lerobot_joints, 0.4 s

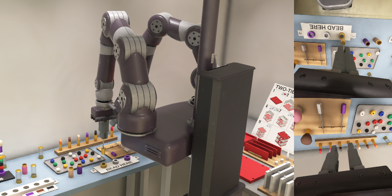R joints -16 17 52 99 -2 -15 12, 447 -75 154, 44 14 -89, -12 99 9, 26. L joints -23 29 27 108 0 16 8, 369 61 156, -1 0 -100, 26 96 0, 3. Torso joints 809. Base. Camera -883 1168 902, 64 -69 -33, -72 -69 5
{"right_j1.pos": -16.1, "right_j2.pos": 16.6, "right_j3.pos": 52.5, "right_j4.pos": 98.5, "right_j5.pos": -1.9, "right_j6.pos": -15.4, "right_j7.pos": 12.3, "right_grip.pos": 27, "left_j1.pos": -22.6, "left_j2.pos": 29.1, "left_j3.pos": 27.1, "left_j4.pos": 108.0, "left_j5.pos": -0.2, "left_j6.pos": 16.3, "left_j7.pos": 7.6, "left_grip.pos": 3, "t1.pos": 809.1, "forward.pos": 0.0, "left.pos": 0.0, "turn_left.pos": 0.0}

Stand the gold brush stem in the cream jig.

{"right_j1.pos": -11.4, "right_j2.pos": 27.0, "right_j3.pos": 46.2, "right_j4.pos": 90.2, "right_j5.pos": 0.2, "right_j6.pos": 4.8, "right_j7.pos": 14.4, "right_grip.pos": 27, "left_j1.pos": -22.8, "left_j2.pos": 34.7, "left_j3.pos": 29.6, "left_j4.pos": 104.9, "left_j5.pos": 0.1, "left_j6.pos": 11.2, "left_j7.pos": 7.3, "left_grip.pos": 0, "t1.pos": 809.2, "forward.pos": 0.0, "left.pos": 0.0, "turn_left.pos": 0.0}
